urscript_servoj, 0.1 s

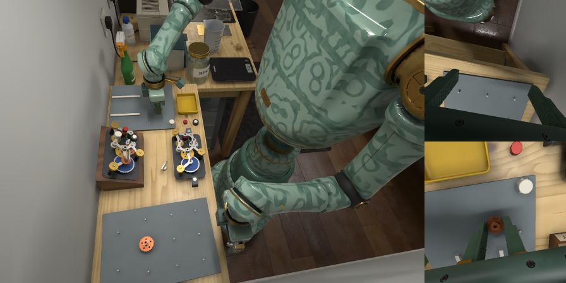R joints 53 33 -84 81 82 -82 75, 435 -195 44, 1 0 -100, 0 100 0, 26. L joints -7 7 2 118 61 -140 51, 298 277 92, 1 1 -100, 9 100 1, 110. Torso joints 462. Base. Camera 449 394 731, -22 -50 -84, -97 23 12
servoj([0.9198, 0.5803, -1.4670, 1.4145, 1.4313, -1.4294, 1.3141]) # right
rq_move(195) # right
servoj([-0.1160, 0.1257, 0.0311, 2.0663, 1.0711, -2.4434, 0.8814]) # left
rq_move(0) # left
set_torso([0.462])
set_base([0.000, 0.000, 0.0000])

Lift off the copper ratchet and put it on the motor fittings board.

servoj([0.8836, 0.5603, -1.4555, 1.3438, 1.3879, -1.3731, 1.4124]) # right
rq_move(221) # right
servoj([-0.1165, 0.1275, 0.0296, 2.0637, 1.0685, -2.4385, 0.8792]) # left
set_base([0.000, 0.000, -0.0001])
